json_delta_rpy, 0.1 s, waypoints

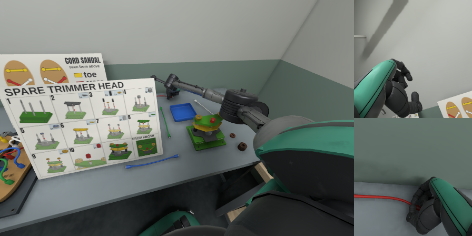R 715 -359 -4, 18 5 -98, 68 -72 9, 0, tips 18 37 106, 19 51 108, 7 43 69, -10 40 62, -21 40 56. L 476 232 586, 76 0 -66, -66 0 -76, 15, tips 17 -25 107, 17 -68 108, 7 -43 75, -10 -40 66, -21 -39 60. Base. Head -30 38. Camera 125 -43 455, 60 -40 -70, -50 -86 6

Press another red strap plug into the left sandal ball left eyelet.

{"right": {"position": {"x": -0.6, "y": 0.5, "z": 6.5}, "rotation": {"roll": 0.3, "pitch": 0.3, "yaw": 0.0}, "thumb": {"thumb_x": 2.0, "thumb_y": 17.0, "thumb_z": -10.0}, "index": {"index_x": 4.0, "index_y": -15.0, "index_z": -11.0}, "middle": {"middle_x": 0.0, "middle_y": 0.0, "middle_z": -3.0}, "ring": {"ring_x": 0.0, "ring_y": 0.0, "ring_z": -3.0}, "little": {"little_x": 0.0, "little_y": 0.0, "little_z": -2.0}}, "left": {"position": {"x": 0.1, "y": -0.2, "z": 0.0}, "rotation": {"roll": 0.4, "pitch": 0.0, "yaw": -0.2}, "thumb": {"thumb_x": -0.3, "thumb_y": 0.2, "thumb_z": 0.0}, "index": {"index_x": -0.5, "index_y": 0.0, "index_z": -0.1}, "middle": {"middle_x": 0.0, "middle_y": 0.0, "middle_z": 0.1}, "ring": {"ring_x": -0.1, "ring_y": -0.2, "ring_z": -0.6}, "little": {"little_x": 0.2, "little_y": 0.0, "little_z": 0.0}}, "base": {"forward": 0.0, "left": -0.4, "turn_left": 0.0}, "head": {"pan": 0.2, "tilt": -0.3}}
